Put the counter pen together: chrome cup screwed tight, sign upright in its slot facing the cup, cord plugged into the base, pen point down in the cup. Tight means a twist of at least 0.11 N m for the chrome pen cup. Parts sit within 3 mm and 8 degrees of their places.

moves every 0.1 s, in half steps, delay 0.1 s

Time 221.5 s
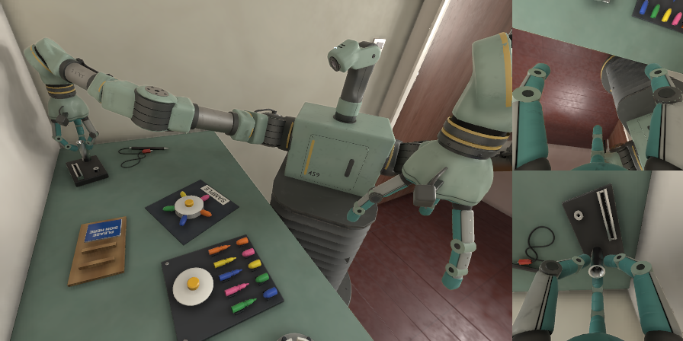C535 R378601408500600500401500489027t500478647i518511646m482510647e444557391 L566569312500600500405500532142t500582647i571459647m429459647e632532325

R503496499499348502500i502501500
R504496501500348500500e511454518
R504496499500350500500
R504496499500350500500
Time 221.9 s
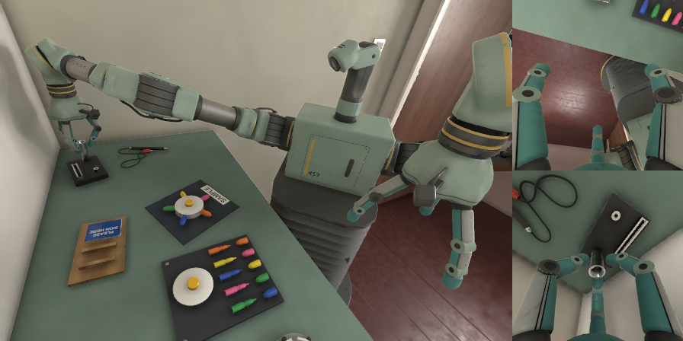C535 R378601408500600500441500419030t500477647i520512646m481511647e446550393 L566569312500600500405500532142t500582647i571459647m429459647e632532325

R504496499500350500500
R504496501500350500500e506460532
R504496501500350500500
R504496501499350502500
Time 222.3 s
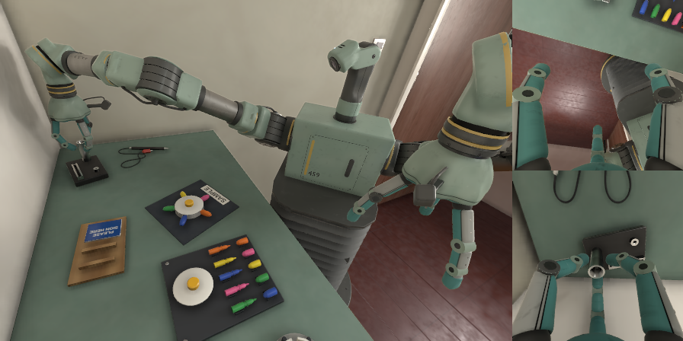C535 R378601407500600500519500402030t500477647i520512646m481511647e448543398 L566569312500600500405500532142t500582647i571459647m429459647e632532325

R504496501500348500500
R504496501500348500500
R503496503500348500500e497478546
R503496503498350499500t500505500i497498500m504498500
